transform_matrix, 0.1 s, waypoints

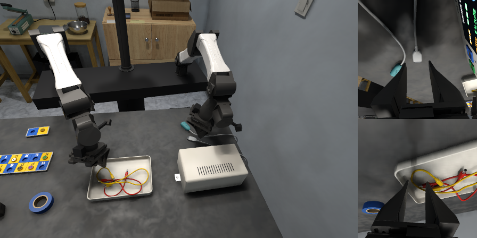R 557 -150 40, 40 -6 -91, 47 87 15, 31. L 517 251 65, -18 -31 -93, 85 -52 0, 40. Camera 973 -33 657, -66 25 -71, 28 96 8
right matrix: -0.786 0.470 0.401 0.557 0.489 0.870 -0.060 -0.150 -0.378 0.149 -0.914 0.040; gripper: 0.031
left matrix: 0.489 0.853 -0.183 0.517 0.796 -0.522 -0.307 0.251 -0.358 0.004 -0.934 0.065; gripper: 0.040

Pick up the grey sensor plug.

right matrix: -0.785 0.474 0.399 0.539 0.493 0.868 -0.062 -0.149 -0.376 0.148 -0.915 0.079; gripper: 0.034
left matrix: 0.474 0.861 -0.182 0.517 0.804 -0.508 -0.308 0.252 -0.357 -0.001 -0.934 0.065
